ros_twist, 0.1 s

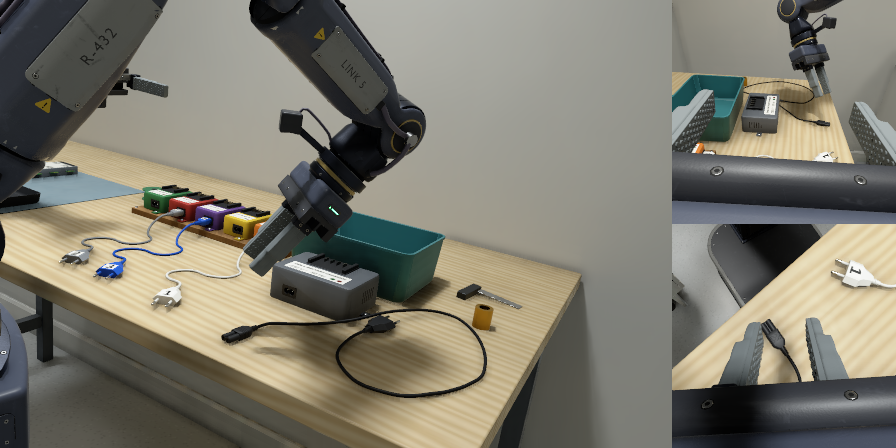R 388 -249 107, -49 38 -79, 48 87 12, 34. L 421 117 265, 21 -97 -7, -98 -21 -3, 110. Camera -47 -733 332, 74 62 -26, 66 -74 12

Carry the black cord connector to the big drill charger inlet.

right_twist: {linear: {x: 0.029, y: 0.030, z: -0.129}, angular: {x: -0.28, y: 0.11, z: 1.17}}
right_gripper: {position: 0.034}
left_twist: {linear: {x: 0.000, y: 0.000, z: 0.000}, angular: {x: 0.00, y: 0.00, z: 0.00}}
left_gripper: {position: 0.110}
